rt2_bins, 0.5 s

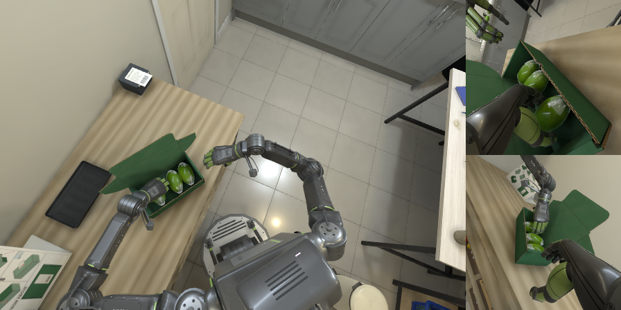R 448 -14 984, 6 20 -98, 25 95 21, 66, tips 15 6 124, 21 87 125, 4 88 126, -12 88 122, -28 90 109. L 457 275 901, 27 26 -93, -22 95 20, 67, tips 15 -6 125, 21 -87 125, 4 -87 125, -12 -88 121, -27 -89 109. Base. Camera 220 95 1885, 26 -20 -94, -40 -91 9

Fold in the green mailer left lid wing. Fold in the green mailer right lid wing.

0 128 128 128 128 128 128 79 128 128 128 128 128 128 128 128 128 128 128 128 128 128 128 110 143 223 119 160 140 78 128 128 128 128 128 128 128 128 128 128 128 128 128 128 128 128 128 128
